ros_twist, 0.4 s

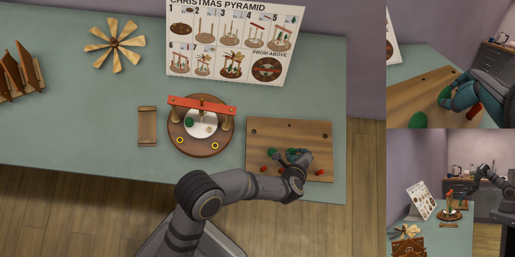R 8 -526 63, 44 -26 -86, -50 -87 0, 10, tips 13 23 104, 13 55 105, 6 36 55. Base. Camera 92 -139 1192, 18 -20 -96, -76 -65 -1

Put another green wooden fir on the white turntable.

twist: {linear: {x: 0.066, y: 0.047, z: 0.143}, angular: {x: 0.00, y: 0.00, z: 0.18}}
gripper: {position: 0.000}
thumb: {thumb_x: 0.000, thumb_y: 0.000, thumb_z: 0.000}
index: {index_x: 0.001, index_y: -0.003, index_z: -0.003}
middle: {middle_x: 0.000, middle_y: 0.003, middle_z: -0.005}
cmd_vel: {linear: {x: 0.000, y: 0.000}, angular: {z: 0.000}}
